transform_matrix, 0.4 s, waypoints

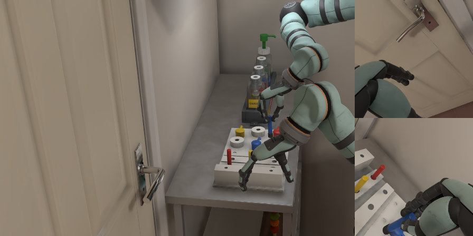R 414 -117 133, 6 -1 -100, 97 -25 6, 2, tips 12 31 104, 21 44 106, 5 47 105. L 491 292 190, 0 0 -100, -100 -9 0, 81, tips 13 10 103, 18 -89 104, 3 -89 105. Base. Camera 649 1265 828, 2 -90 -44, -100 2 -7
right matrix: 0.253 0.966 0.056 0.414 0.968 -0.253 -0.008 -0.117 0.006 0.056 -0.998 0.133; gripper: 0.002; thumb: 0.012 0.031 0.104; index: 0.021 0.044 0.106; middle: 0.005 0.047 0.105
left matrix: 0.086 -0.996 -0.004 0.491 -0.996 -0.086 0.005 0.292 -0.005 0.003 -1.000 0.190; gripper: 0.081; thumb: 0.013 0.010 0.103; index: 0.018 -0.089 0.104; middle: 0.003 -0.089 0.105
base: 0.000 0.000 0.000

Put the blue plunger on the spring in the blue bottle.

right matrix: 0.255 0.966 0.052 0.405 0.967 -0.254 -0.014 -0.212 0.000 0.054 -0.999 0.167; gripper: 0.000; thumb: 0.016 0.045 0.099; index: 0.019 0.037 0.103; middle: 0.005 0.040 0.102
left matrix: 0.087 -0.996 -0.004 0.490 -0.996 -0.087 0.007 0.292 -0.007 0.004 -1.000 0.191
